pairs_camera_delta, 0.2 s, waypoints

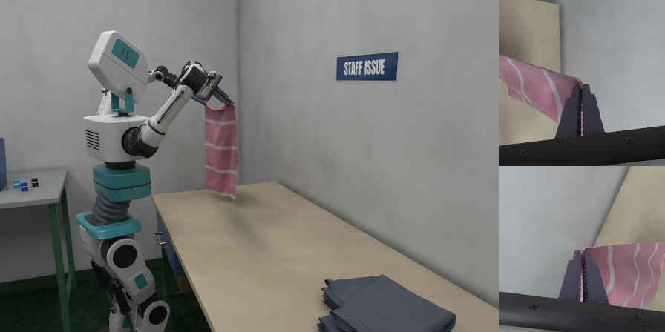R -90 -294 1942, 63 49 60, -47 86 -20, 5. L -231 -330 2121, 82 51 26, 47 -86 20, 4. Base. Camera 1441, -2 -98 -21

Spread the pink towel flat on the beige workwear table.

R: position x=+1 y=+0 z=-1 rotation rx=+0.2 ry=+0.0 rz=+0.0 | L: position x=+2 y=+0 z=-1 rotation rx=+0.1 ry=-0.1 rz=+0.1 grip=+1 | base forward=+0 left=+0 turn_left=-5.1
